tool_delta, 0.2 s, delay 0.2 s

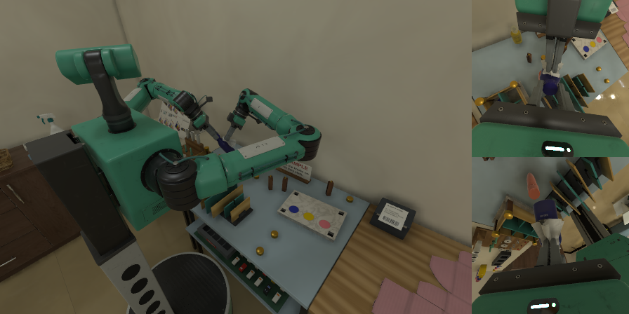R -70 497 896, -54 82 -19, 15 -13 -98, 3. L -122 478 891, 58 81 -3, 9 -10 -99, 29. Base. Camera 772, -3 56 83, 100 6 0

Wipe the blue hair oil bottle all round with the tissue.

R581503529499500499501 L501501501500500512471 B500500500
